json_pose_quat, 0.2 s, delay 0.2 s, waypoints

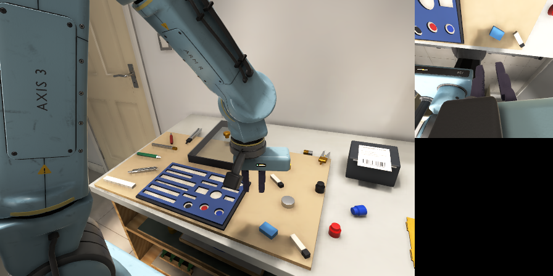R 369 -146 165, -1 1 -100, 33 -94 -1, 20. Base. Camera 16 -303 499, 72 50 -48, 51 -85 -12
{"arm": {"position": [0.369, -0.146, 0.165], "rotation": [0.003, -0.986, -0.167, 0.003], "gripper": 0.020}, "base": [0.000, 0.000, 0.000]}

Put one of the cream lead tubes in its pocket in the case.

{"arm": {"position": [0.367, -0.241, 0.075], "rotation": [0.000, -0.921, -0.389, 0.001]}}
